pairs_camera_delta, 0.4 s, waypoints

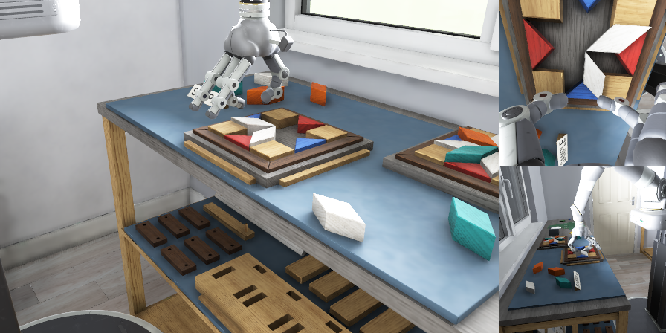R 7 -133 984, -1 91 42, -79 25 -57, 48, tips 0 -37 158, 30 125 157, 0 34 160, -30 124 157. Base. Camera 375, 0 -91 -42

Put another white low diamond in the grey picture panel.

position x=+22 y=-90 z=+135 rotation rx=+0.0 ry=-3.2 rz=-1.8 thumb thumb_x=+0 thumb_y=+0 thumb_z=+1 index index_x=+0 index_y=-1 index_z=+1 middle middle_x=+0 middle_y=+0 middle_z=+0 ring ring_x=+0 ring_y=+0 ring_z=+1 | base forward=+0 left=+0 turn_left=+0.0
